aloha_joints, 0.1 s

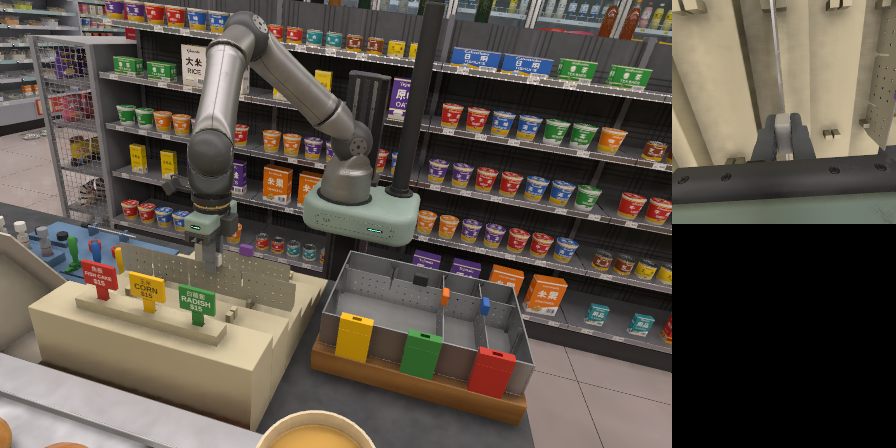R joints 57 48 57 104 -48 57 -70, 532 -148 108, 0 0 -100, -100 -1 0, 14. Torso joints 568. Base. Camera 1139 206 548, -88 -18 -43, -25 96 11
[1.001, 0.839, 1.000, 1.809, -0.845, 0.989, -1.220, 0.13, 0.568, 0.000, 0.000, 0.000]

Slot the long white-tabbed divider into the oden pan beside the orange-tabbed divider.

[1.006, 0.791, 1.044, 1.831, -0.807, 1.014, -1.158, 0.00, 0.569, 0.000, 0.000, 0.000]
